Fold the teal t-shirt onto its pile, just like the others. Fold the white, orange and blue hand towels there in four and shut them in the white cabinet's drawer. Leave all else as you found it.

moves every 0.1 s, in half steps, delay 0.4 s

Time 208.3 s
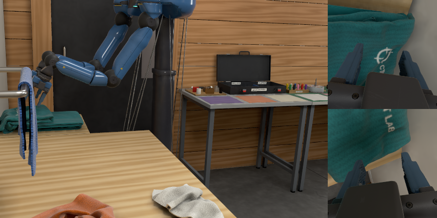C513 R319608760457588482418453467061e398578828 L336608716456588482418453467062e436582752

R531506514497500506500 L533506512497500506500
R514504505 L516504507
R504502501500500500500
hold
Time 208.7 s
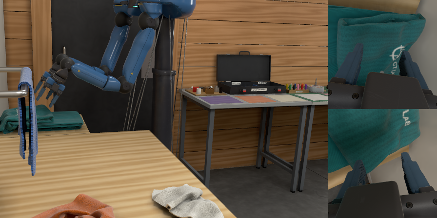C513 R330610765450584480422446469061e408584836 L348610720450584480422446468062e448588757

hold
R506514500497498509484 L510514504497498509484
R513528498495496514500 L517526508493496516500
R517534500492494517500 L521534510493496518500
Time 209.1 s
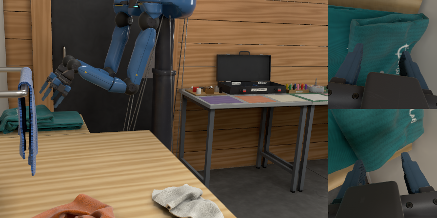C513 R335611767448583479423444469061e412587839 L352611722448583479423444469062e454589759

R516536498490494521500 L521538510492496520500
R513544498490496521500 L519542510492496520500
R508546497493496518500 L511544505490496519500
R504542499495498514500 L506542503493498516500
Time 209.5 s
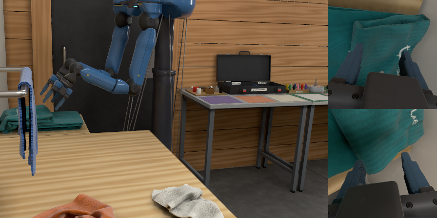C513 R336615766443578476428438470051e417589844 L354615723442578475428437469055e463591762

R501536499495498511500 L501536501496500513500
R501522499 L500522500
R500506500499500501500 L500508500499500501500
hold
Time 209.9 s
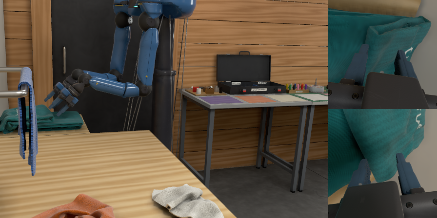C513 R338624766432567469439426471045e422591851 L358624725433567469439426472046e474593766

hold
hold
R500500500
R500504500 L499504499
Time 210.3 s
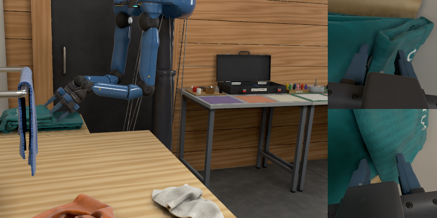C513 R339628766430564467442423473045e423591852 L358628725430564468442423473046e476593767

R499508499 L499508499
R500500500 L500500500
hold
hold
hold
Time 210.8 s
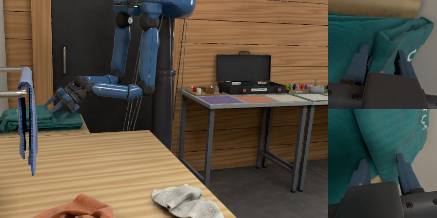C513 R339629766430564467442423473045e423591852 L358629725430564468442423473046e475593767

R500498500
hold
hold
R494500497 L494500497
R489500495 L489500495
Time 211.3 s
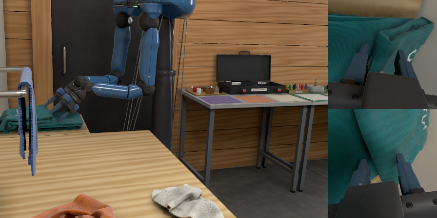C513 R339629766430564467442423473045e423591852 L358629725430564468442423473046e475593767

R484500493 L484500493
R484500493 L483500492
R484500493 L483500492
R484500493500502500500 L484500493
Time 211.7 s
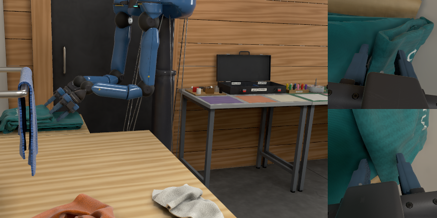C513 R338629765430564468442423473045e423591851 L357628724430564468442423473046e475593766

R484500493 L484500493
R486500495 L484500493
R490500496 L490502496
L496502499
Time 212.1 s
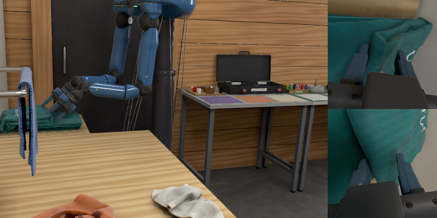C513 R334629763430564468442423473045e420590848 L353628723430564468442423473046e471592765

L499500499
hold
hold
hold
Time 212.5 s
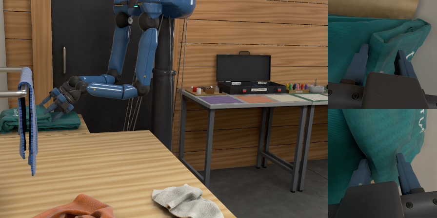C513 R332629763430564468442423473045e419590847 L351629722430564468442423473046e468592764

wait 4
R500500500500500500492 L500500500500500500492
R500502500 L500502500
R503504500500500500484 L501506501500500500484
R504506501 L501508501
R504508501499500499477 L501508501500500500477
R503506500 L501504501
R501506501500498500490 L504506501500500500490
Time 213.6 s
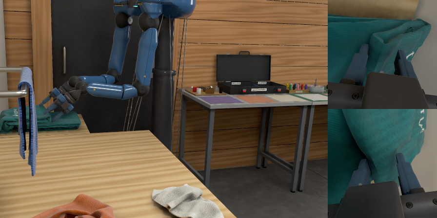C513 R332629763430564468442423473045e419590847 L351629722430564468442423473045e468592764

R501504501500498500490 L504506501500500500490
R504504501500500500494 L503506500499500499494
R504506501500500500494 L501506501499500499494
R503506500500500500495 L501504501500500500494
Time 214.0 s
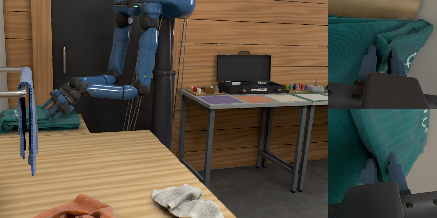C513 R333631763430564467442423473013e419590848 L352631722430564468442423473012e469592765

R501504501500500500495 L501504501
R501502501500500500495
hold
L500502500500500500500
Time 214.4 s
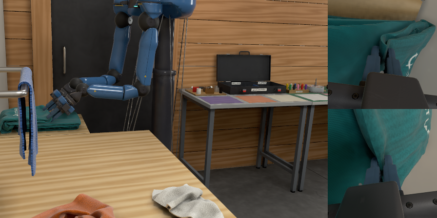C513 R333632763430564467442423474009e420590848 L352632722430564467442423474013e469592765

hold
hold
hold
hold
hold
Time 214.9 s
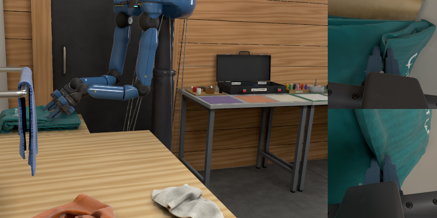C513 R333632763430563467442423474009e420590848 L352632722430563467443422474009e470592765

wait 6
R506498503 L507498501
R513496504 L514496503
R521496507501502499500 L520494505501502499500
R527494507 L527492507
R531494508501502501500 L531496508
R536498509 L533498509500502500500
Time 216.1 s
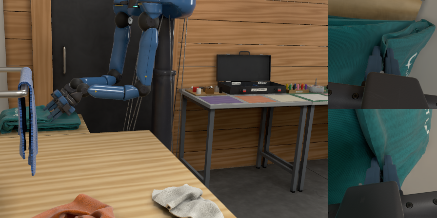C513 R335631764430564467442423474008e421591849 L353631723430563467442423474009e471592765

R537498511500502500500 L534498511
R537498511 L534498511
R534498511500502500500 L533500509500502500500
R536500512 L533500509
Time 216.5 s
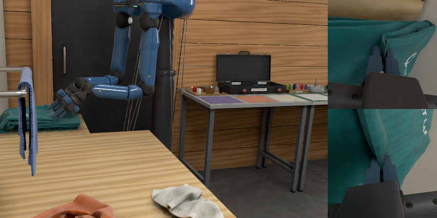C513 R341631765430564469442423474008e424591852 L360631724430564469442423474008e477593767

R536500509 L536498509
R537500511500502500500 L536500509500502500500
R537498511 L533500509
R536500509500502500500 L533500509
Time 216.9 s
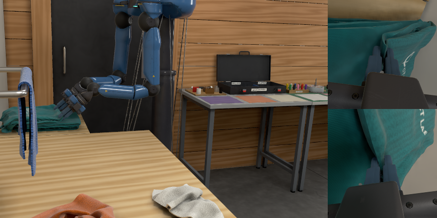C513 R348630768429564470441423475008e427592856 L366630726429564469442423475008e483592769

R536500509 L534498511500502500500
R537500511500502500500 L536500509
R536500512 L534500508
R534498511 L533498509499502499500
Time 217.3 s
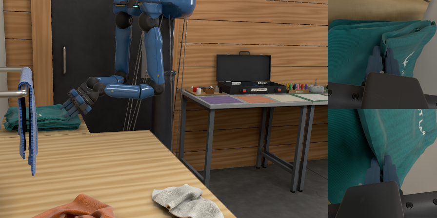C513 R358630770429564471441423475008e430592861 L375630729429564470441423475008e492591772

R533500509500502500500 L531500511
R528500508 L528500508
R523500505 L521500504
R516500504 L516500504
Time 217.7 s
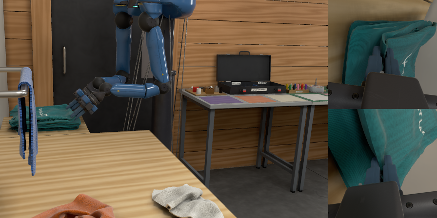C513 R366630773429564471441423476008e432593866 L382630731429564471441423476008e499589775

R509500503
hold
hold
hold
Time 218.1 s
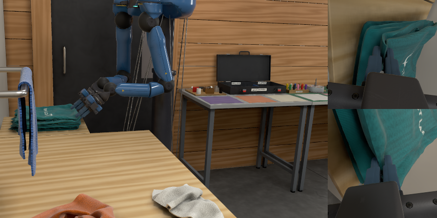C513 R371630774428564472441423476008e432592868 L387630732429564471441423477008e504588777

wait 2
R500498500500500500526 L500498500500502500526
R499496499 L499496499
R496494499 L499496499
L496496499501500501500
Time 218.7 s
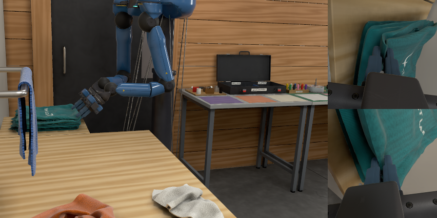C513 R371630774428564472441423476008e432592868 L388630732429564471440423477008e504587777

R499496499 L496496499
R499496499 L497498500
R497496500 L497498500
hold
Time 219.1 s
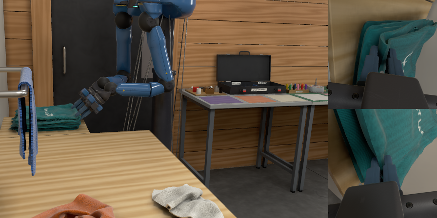C513 R370630774428564472441423476015e432592868 L387630732428564472440423477024e504588777

R500500500
hold
R504498501 L504498501
R523488508500502497500 L523488508500502497500
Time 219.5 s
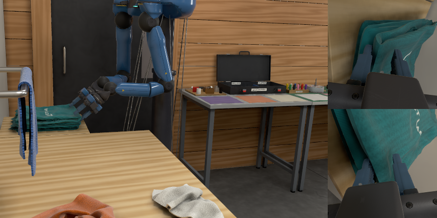C513 R370629774428564472441423476034e432592868 L387629732428564472441423477034e503588777

R541478515501502493500 L543476516501500493500
R546466516504500490500 L546464519504500490500
R538456515505500486500 L537456516507500484500
R527450512507500482500 L527448509507500482500
R517450505508500480500 L517448505507500482500
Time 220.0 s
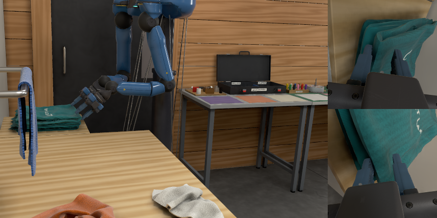C513 R375627775430566473439425477034e432592870 L391627734430566473439425476034e507586779

R509468503 L509468503504500487500
R501488501501500496500
hold
R500500500
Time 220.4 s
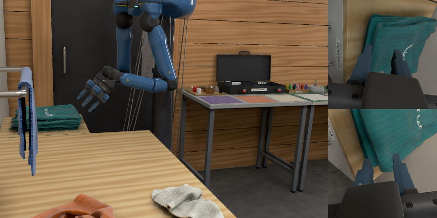C513 R381617778437574475431433474034e432592870 L398617736437574476431433474034e509586779

R500500500 L500498500
R500492500e500492500 L499492499e497492500
R500478500e500478500 L499478499e497480500
R500466500e499466499 L500464500e500466500
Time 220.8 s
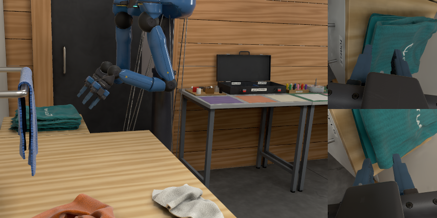C513 R382615778440577476428436473034e432593867 L398615737440576477429436473034e506587778

R500454500e500460497 L501454501e499460499
R500448500e499458496 L501450501e497460500
R500454500e500460497 L500454500e497460500
R500462500e500460500 L500460500e499460499
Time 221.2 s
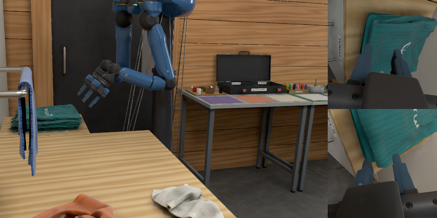C513 R382610778440577476428436473034e432588867 L398610736440576477429436473034e506582778

R500464500e500460500 L500462500e500460500
R500460500e500460500 L500462500e500460500
R500458500e500460500 L500460500e499460499
R500460500e500460500 L500462500e500460500
